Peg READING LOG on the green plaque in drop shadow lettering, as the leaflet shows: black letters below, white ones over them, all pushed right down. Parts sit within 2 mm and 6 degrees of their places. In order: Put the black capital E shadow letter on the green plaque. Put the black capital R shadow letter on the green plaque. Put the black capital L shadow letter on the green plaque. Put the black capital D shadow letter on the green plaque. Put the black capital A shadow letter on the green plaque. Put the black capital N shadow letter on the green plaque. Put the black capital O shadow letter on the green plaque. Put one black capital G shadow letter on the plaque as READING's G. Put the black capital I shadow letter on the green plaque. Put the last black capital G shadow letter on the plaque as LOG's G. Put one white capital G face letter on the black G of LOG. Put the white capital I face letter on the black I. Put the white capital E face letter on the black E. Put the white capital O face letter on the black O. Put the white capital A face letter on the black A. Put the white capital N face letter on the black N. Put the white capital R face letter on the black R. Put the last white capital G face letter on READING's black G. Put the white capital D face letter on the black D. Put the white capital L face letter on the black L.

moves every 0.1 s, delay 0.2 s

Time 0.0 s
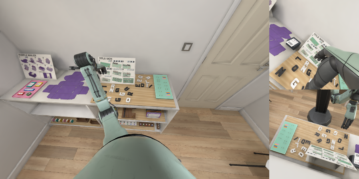C548 R428620386500600500500500600115t519487648i527625649m505626650r484626645e459631311 E500548

hold
Rm500498500
Ri497500500m500477498r500488501
Ri495500500m501448482r500451492
Ri493500499m502435455r502430465
Rm502453449r503440438
Rm502479464r504471444
Rm501495486
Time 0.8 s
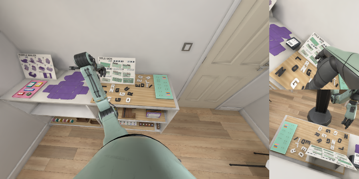C548 R428620386500600500500500600083t519487647i521622650m507557609r485555611e459631311 E500548

Rm500498492r500500491
Rm500500494r500500498
R500497500
R500491500e500491500
R500486500e501485499
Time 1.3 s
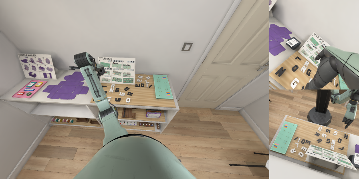C548 R428619386500600500500500600080t520487647i520621650m508553590r487548580e458631311 E500548

R500486500e501485499
R501492499
hold
hold
hold
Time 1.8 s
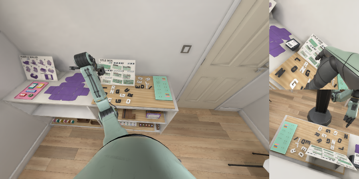C548 R428620386500600500500500600080t520487647i520621650m508553590r487548580e459631311 E500548

hold
hold
B504500496
B512500488
R500501502 B523500477
R501502504 B533499466
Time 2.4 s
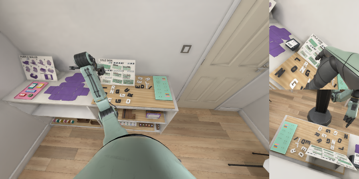C548 R428619386500600500500500600080t520487647i520621650m508553590r487548580e459631313 E500548

R502502505 B542498457
B549498452
B554498448
R501500500 B556497444
B556497443
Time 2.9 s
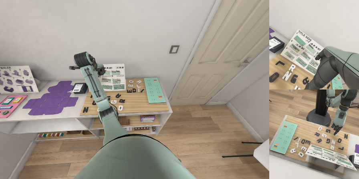C548 R428619386500600500500500600080t520487647i520621650m508553590r487548580e461630315 E500548

B555497446
B551498450
B545498456
B537498463
B527499473
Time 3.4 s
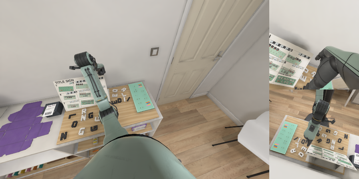C548 R428620386500600500500500600080t520487647i520621650m508553590r487548580e459630310 E500548

R499498497 B517499485
hold
hold
R499499497
hold
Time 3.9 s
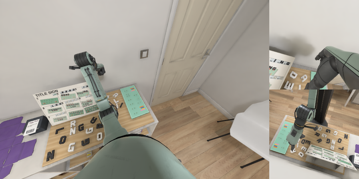C548 R428620386500600500500500600080t520487647i520621650m508553590r487548580e458630310 E500548

hold
hold
hold
hold
hold
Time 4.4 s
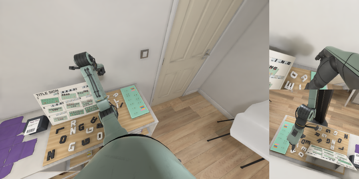C548 R428620386500600500500500600080t520487647i520621650m508553590r487548580e458630311 E500548

hold
R498505494501499500500t500502500i500499500
R494510485501498500500t500505501i500495500
R490516475502497500500t500508501i500493500
R488520467503495500500t500510501i500494499
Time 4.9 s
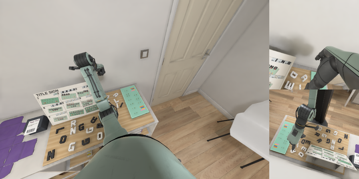C548 R427621384500600501499499600077t520488648i520618651m508553590r487548580e458633308 E500548

R486525461503495500500t500511500
R484527458503495500500t500511500i500495499
R483528456503496500500t500511500i500493500
R483528455503497500500t500509498i499491496
R482527455502497500500t500510492i500490490
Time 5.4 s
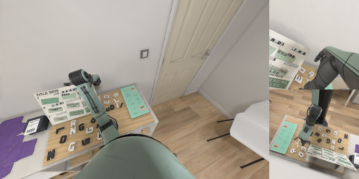C548 R419635362499600508490492599054t520506649i520606650m508553590r487548580e460649288 E500548

R483527455501497500500t501511485i501490485
R483527456502497501500t502510482i502491484
R483528456502497501500t501505490i501497492
R483527455502497500500t501504494i501497495
R484527456502498500500t501505497i500500502m500500499r500500499
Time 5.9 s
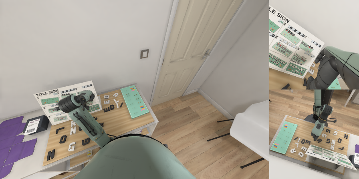C548 R410649340498599513485487598031t522521632i521590633m508553590r487548580e466660266 E500548

R484528456501498501500t500500498i500499499m500500499
R484528456501498501500t499500502i500498499
R486525460502498501500t500507501i502490496m500500498r500500498
R488522466t501516498i503484494m500500496r500500496
R491516476500499500500t501499498i500502500m500500501r500500501
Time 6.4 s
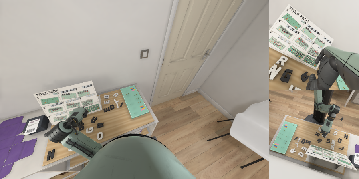C548 R400664315497598517482483597027t521524630i522588631m508553589r487548579e476666250 E500548

R495510485500499500500t500494499
R498505493i498510503
hold
R500500500
hold
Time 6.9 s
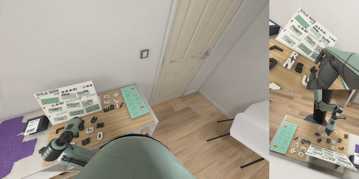C548 R397670306496598519480481596025t522525628i522588630m508553589r487548580e479667247 E500548

hold
E508502
E532508
E565516
E596524
E614528
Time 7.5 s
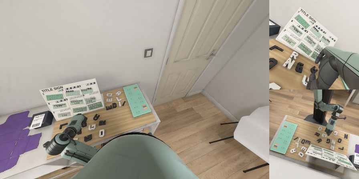C551 R411669322499598519497481598026t522525628i522588630m508553589r487548580e482666251 E510551

E614528
E596524
E563516
hold
hold
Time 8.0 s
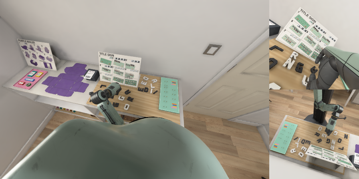C558 R466667354508598517544481588026t522525628i522588630m508553589r487548580e494663258 E538558

hold
hold
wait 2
R507499497500501499500
R517498494499502499500
R528497490497503499500
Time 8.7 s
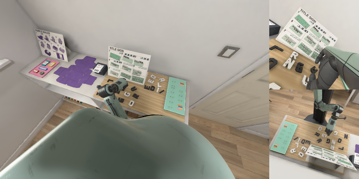C558 R472667356509598516548481586026t522525628i522588630m508553589r487548580e496663258 E541558

R537496487496503498500
R544495485496504498500
R549495483496505497500
R550494482495506497500
R551494482495506497500
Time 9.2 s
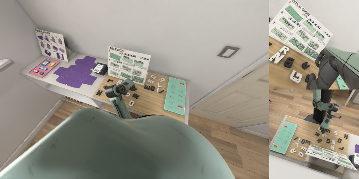C558 R491665349512599510553485584026t522525628i522588630m508553589r487548580e501664252 E541558

R550494483495505497500
R550495482495506497500
R551495482495506497500
R551494482495506496500
R551494483494506497500
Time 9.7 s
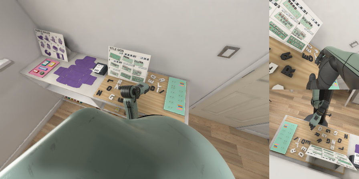C558 R522661337517599498561491578026t522525628i522588630m508553589r487548580e505665249 E541558

R551495483494505497500
R551495483495505497500
R551494483495506497500
R551494483495506497500
R550495483495505497500
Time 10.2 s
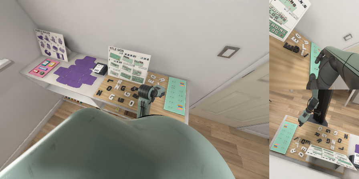C558 R547659327519597488568496573026t522525628i522588630m508553589r487548580e509665251 E541558

R546495485495505497500
R540495487495504498500
R529496491497503498500
R519498494498502498500
R509499498
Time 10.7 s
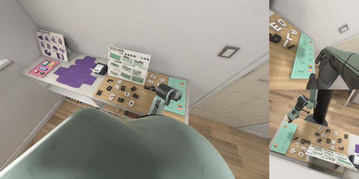C558 R572656318520595478574500567026t522525628i522588630m508553589r487548580e515664257 E541558

R502499500
hold
R500500500
hold
hold
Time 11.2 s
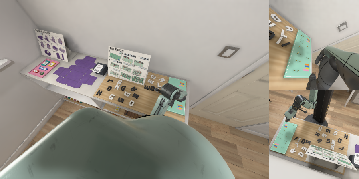C558 R575655317521595476575500566026t522525628i522588630m508553589r487548580e515663257 E541558

R495503506501499501500t500503500i500497500
R490505512501497502500t501505499i501495499m500500499r500500499
R483509520502495502500t500501500i500499500m500500501r499500500
R478512527504493503500t500501500i500498500m500499500
R473514532504492504500t500507499i501493498m500500497r500501498
R471515536504491505500t500501500i500499500m500500499r501500500
